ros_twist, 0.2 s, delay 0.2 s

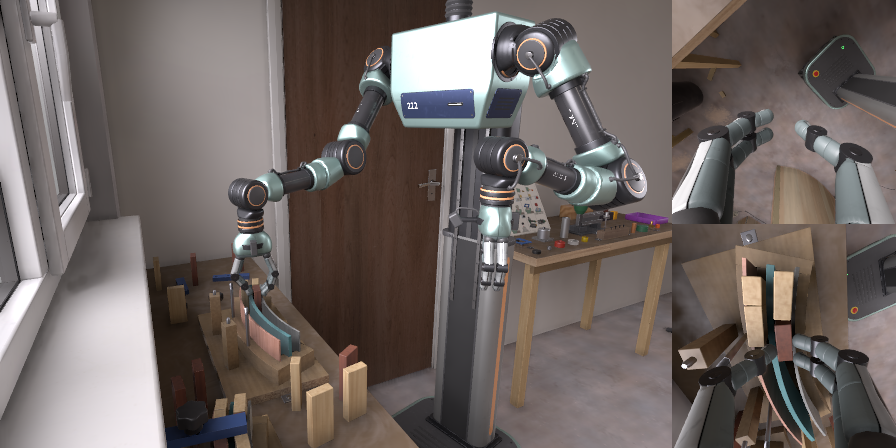R 575 -150 918, -3 1 -100, -92 38 3, 16, tips 0 -16 144, 12 17 146, -12 18 146. L 305 299 1017, 0 -1 -100, -75 -66 1, 23, tips 0 21 145, 12 -19 146, -12 -19 146. Base. Camera 1003 713 1320, -60 -76 -25, -79 62 -1

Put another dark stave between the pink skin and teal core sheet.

right_twist: {linear: {x: -0.043, y: -0.107, z: 0.051}, angular: {x: 0.00, y: -0.01, z: -0.64}}
right_gripper: {position: 0.026}
right_thumb: {thumb_x: 0.000, thumb_y: -0.013, thumb_z: 0.005}
right_index: {index_x: 0.000, index_y: 0.007, index_z: 0.005}
right_middle: {middle_x: 0.000, middle_y: 0.008, middle_z: 0.005}
left_twist: {linear: {x: 0.000, y: 0.002, z: -0.001}, angular: {x: 0.00, y: 0.00, z: 0.00}}
left_gripper: {position: 0.024}
left_thumb: {thumb_x: 0.000, thumb_y: 0.000, thumb_z: 0.000}
left_index: {index_x: 0.000, index_y: 0.000, index_z: 0.000}
left_middle: {middle_x: 0.000, middle_y: 0.000, middle_z: 0.000}
cmd_vel: {linear: {x: 0.000, y: 0.000}, angular: {z: 0.00}}
